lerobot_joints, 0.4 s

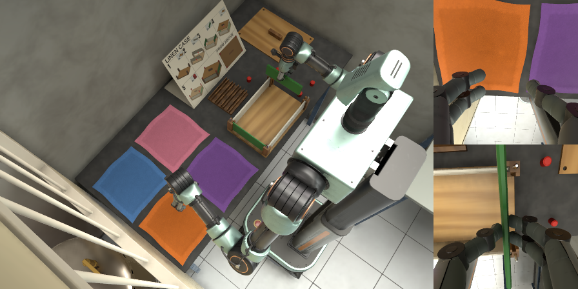R joints -1 21 115 19 -112 99, 396 -331 996, 0 -6 -100, -2 -100 6, 2, tips 0 -10 145, 12 9 146, -12 9 146. L joints -4 29 114 30 -107 101, 390 346 988, 0 1 -100, -1 -100 -1, 50, tips 0 34 145, 12 -33 147, -12 -33 146. Torso joints 889. Base. Camera 66 522 2368, 25 -28 -93, -79 -61 -2
{"right_j1.pos": -1.3, "right_j2.pos": 21.3, "right_j3.pos": 114.8, "right_j4.pos": 19.2, "right_j5.pos": -112.2, "right_j6.pos": 99.0, "right_grip.pos": 1, "right_thumb_x.pos": 0.0, "right_thumb_y.pos": -10.1, "right_thumb_z.pos": 144.6, "right_index_x.pos": 11.5, "right_index_y.pos": 8.8, "right_index_z.pos": 146.0, "right_middle_x.pos": -11.5, "right_middle_y.pos": 8.8, "right_middle_z.pos": 146.0, "left_j1.pos": -3.7, "left_j2.pos": 28.8, "left_j3.pos": 113.6, "left_j4.pos": 29.8, "left_j5.pos": -106.9, "left_j6.pos": 100.7, "left_grip.pos": 40, "left_thumb_x.pos": 0.0, "left_thumb_y.pos": 34.3, "left_thumb_z.pos": 145.1, "left_index_x.pos": 11.5, "left_index_y.pos": -32.8, "left_index_z.pos": 146.6, "left_middle_x.pos": -11.5, "left_middle_y.pos": -33.2, "left_middle_z.pos": 146.4, "t1.pos": 888.6, "forward.pos": 0.0, "left.pos": 0.0, "turn_left.pos": 0.0}

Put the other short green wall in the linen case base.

{"right_j1.pos": -7.3, "right_j2.pos": 29.1, "right_j3.pos": 117.3, "right_j4.pos": 26.5, "right_j5.pos": -107.4, "right_j6.pos": 104.0, "right_grip.pos": 0, "right_thumb_x.pos": 0.0, "right_thumb_y.pos": 14.2, "right_thumb_z.pos": 130.6, "right_index_x.pos": 11.5, "right_index_y.pos": -9.2, "right_index_z.pos": 137.1, "right_middle_x.pos": -11.5, "right_middle_y.pos": -9.2, "right_middle_z.pos": 137.1, "left_j1.pos": -3.7, "left_j2.pos": 28.8, "left_j3.pos": 113.6, "left_j4.pos": 29.8, "left_j5.pos": -106.9, "left_j6.pos": 100.7, "left_grip.pos": 40, "left_thumb_x.pos": 0.0, "left_thumb_y.pos": 34.4, "left_thumb_z.pos": 145.1, "left_index_x.pos": 11.5, "left_index_y.pos": -32.9, "left_index_z.pos": 146.5, "left_middle_x.pos": -11.5, "left_middle_y.pos": -33.3, "left_middle_z.pos": 146.3, "t1.pos": 888.6, "forward.pos": 0.0, "left.pos": 0.0, "turn_left.pos": 0.0}
